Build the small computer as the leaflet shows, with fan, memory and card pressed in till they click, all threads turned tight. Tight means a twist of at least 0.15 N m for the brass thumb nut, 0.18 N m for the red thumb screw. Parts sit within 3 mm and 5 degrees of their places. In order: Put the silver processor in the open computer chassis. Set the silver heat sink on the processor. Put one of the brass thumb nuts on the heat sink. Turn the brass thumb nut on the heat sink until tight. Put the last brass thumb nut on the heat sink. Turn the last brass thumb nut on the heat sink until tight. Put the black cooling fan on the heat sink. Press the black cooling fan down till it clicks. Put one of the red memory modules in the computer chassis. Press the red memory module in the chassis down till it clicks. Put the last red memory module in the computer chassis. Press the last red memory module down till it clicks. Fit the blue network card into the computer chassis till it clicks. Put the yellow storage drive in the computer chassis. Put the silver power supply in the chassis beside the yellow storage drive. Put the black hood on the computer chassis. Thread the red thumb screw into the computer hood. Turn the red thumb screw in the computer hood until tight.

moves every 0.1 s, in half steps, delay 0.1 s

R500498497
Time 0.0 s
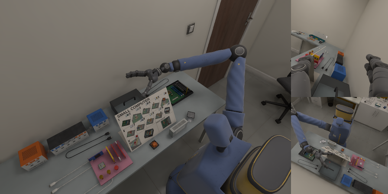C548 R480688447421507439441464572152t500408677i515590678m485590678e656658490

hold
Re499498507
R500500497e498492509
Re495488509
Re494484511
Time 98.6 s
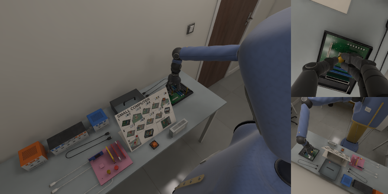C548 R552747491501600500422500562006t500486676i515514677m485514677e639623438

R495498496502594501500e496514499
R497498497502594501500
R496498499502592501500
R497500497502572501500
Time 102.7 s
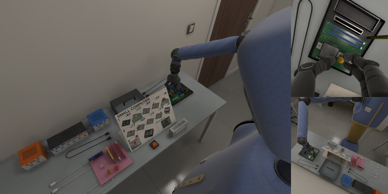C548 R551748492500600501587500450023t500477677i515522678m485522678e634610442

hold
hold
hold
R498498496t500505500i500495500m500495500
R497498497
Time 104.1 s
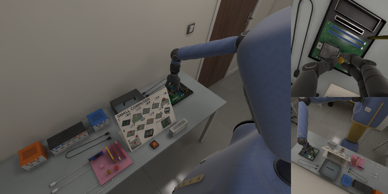C548 R551748492500600501587500450007t500485676i515516678m485514677e633610442

R500496497498514499500t500523489i500481492m500482493
R501496498500528500500m500483493
R503496497500536500500
R503494497500538500500
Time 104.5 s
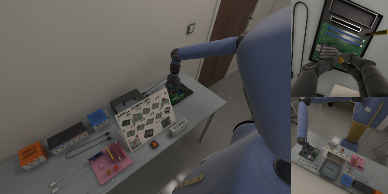C548 R551748492500600500579500438006t500485676i515515678m485513677e634611442

R501496498500538500500t500521490i500483493m500484494
R500496497500538500500
R501494496500538500500e493504502
R501496496500538500500
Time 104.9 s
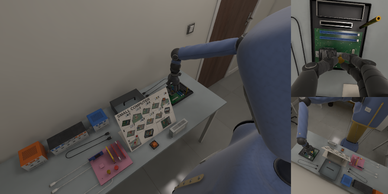C548 R551748492500600500558500418007t500485676i515515677m485513677e634613441

R500496497501536498500t500520491i500485494m500486494
R501496496501532498500t500519491
R501496496500518500500m500487494
R501496496500506500500i500486494
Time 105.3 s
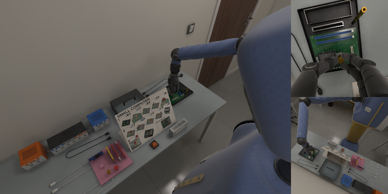C548 R551748492500600500536500407007t500485676i515514678m485513677e635613441

R500496497500502500500m500488495
hold
Rt500514494i500489496m500490496
R499496494500498500500t500505498i500496499m500497499
R499496494500494500500t500499500i500501500m500501500
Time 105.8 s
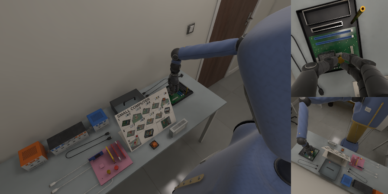C548 R551748492500600500535500406007t500485676i515515678m485513677e635613441

R500496497500482500500t500498500i500502500m500502500
R498496496500468500500t500498500i500504500m500504500
R498496496500446500500t500497500i500504500m500505500
R498496496500430500500t500495500i500506500m500507500
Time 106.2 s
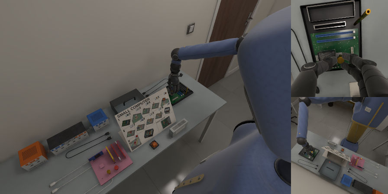C548 R551748492500600500548500412012t500482677i515517678m485515677e635613441

R498496496500446500500t500495500
R500496497500468500500t500497500i500502500
R500496497500472500500e489492504
R500496497500470500500
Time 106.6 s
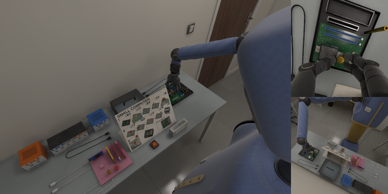C548 R551748492500600500578500438023t500476677i515522678m485522678e634611442

R498494499500480500500
hold
R500496497
hold
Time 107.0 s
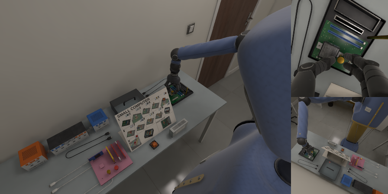C548 R551748492500600499587500450023t500476677i515522678m485522678e633610442

hold
R501498496503500500500t500505500i500495500m500496500
hold
Rt500505500
Rt500505500i500495500m500496500
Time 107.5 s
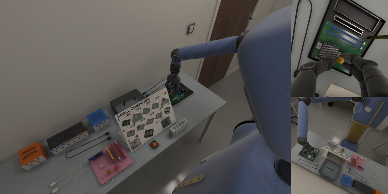C548 R551748491500600500586500450016t500481677i515518678m485519678e633610442

Rt500505500i500495500
R500496497t500500499i500499500m500496501
Rt500499500i500501500m500496501
Rt500506498i500495498m500498499
Rt500516494i500488496m500492496
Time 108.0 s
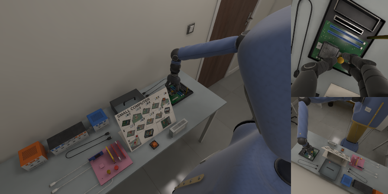C548 R551748491500600500586500450012t500481677i515517678m485515679e633610442

Rt500521491i500485494m500489494
R500496497500504500500t500518492
R500496497500516500500t500519491i500485494m500489495
R503496497500530500500t500521491i500484494m500488495
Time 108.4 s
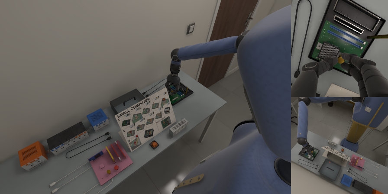C548 R551748492500600500585500447008t500484676i515515678m485514677e633610442

R503496497500542500500t500521490i500484493m500487494
R501494498500550500500i500484493m500486494
R501494498500554500500
R503496497501552498500m500487495
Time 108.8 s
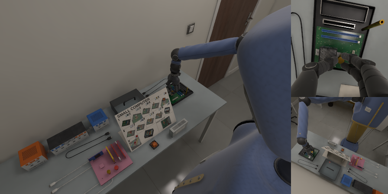C548 R551748492500600500563500423007t500485676i515514678m485514677e634612441

R501496496501544498500
R501494496500536500500
R501494496500520500500
hold
